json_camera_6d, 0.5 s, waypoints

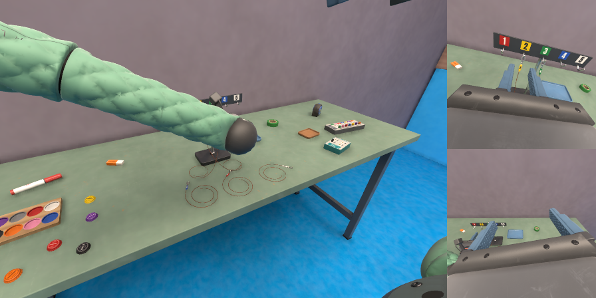R 275 -330 432, -39 -29 87, 86 -45 24, 110. L -56 -99 661, -44 -33 83, 89 -24 38, 30. Camera 1320, 0 -85 -52
{"right": {"position": [0.275, -0.330, 0.432], "rotation": [-0.324, -0.845, -0.426, 0.860, -0.450, 0.238], "gripper": 0.110}, "left": {"position": [-0.056, -0.099, 0.661], "rotation": [-0.071, -0.914, -0.399, 0.893, -0.237, 0.383], "gripper": 0.030}}

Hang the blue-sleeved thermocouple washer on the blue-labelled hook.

{"right": {"position": [0.275, -0.331, 0.431], "rotation": [-0.325, -0.844, -0.427, 0.860, -0.451, 0.237], "gripper": 0.110}, "left": {"position": [-0.097, 0.020, 0.649], "rotation": [-0.083, -0.991, 0.103, 0.989, -0.069, 0.130], "gripper": 0.030}}
